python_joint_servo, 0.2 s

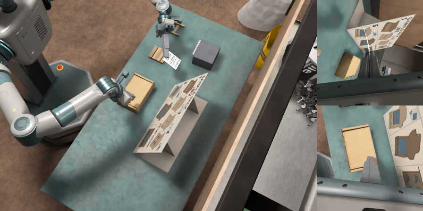R joints 103 35 -98 97 -78 63 -3, 672 -79 124, 19 38 -91, 90 -44 0, 0. L joints 77 56 -82 91 -28 31 38, 735 186 144, 42 -88 -23, 42 -3 90, 0. Torso joints 569. Base. Camera 1051 -663 1539, -16 38 -91, 92 39 1
right.servo_j([1.802, 0.612, -1.708, 1.701, -1.368, 1.105, -0.048])
right.gripper.move(0.000)
left.servo_j([1.346, 0.982, -1.440, 1.597, -0.487, 0.542, 0.660])
left.gripper.move(0.000)
torso.move(0.569)
base.move(0.000, 0.000, 0.000)

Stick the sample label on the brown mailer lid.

right.gripper.move(0.001)
left.servo_j([1.410, 0.968, -1.553, 1.802, -0.570, 0.324, 0.781])
